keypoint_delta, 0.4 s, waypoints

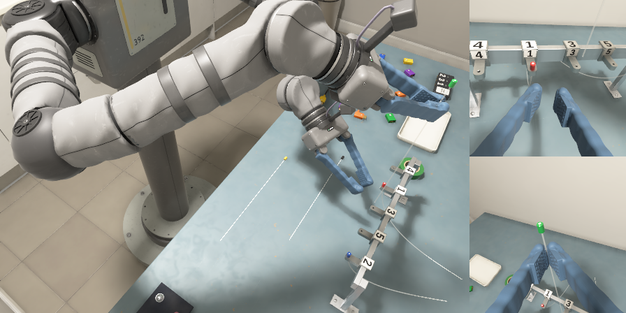R 288 337 365, 90 43 -3, -4 0 -100, 0. L 283 630 432, 54 44 -72, -80 0 -60, 16. Camera 750, 0 78 63, 100 0 0

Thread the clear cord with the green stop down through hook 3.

R500500500500500500500500500 L500500500
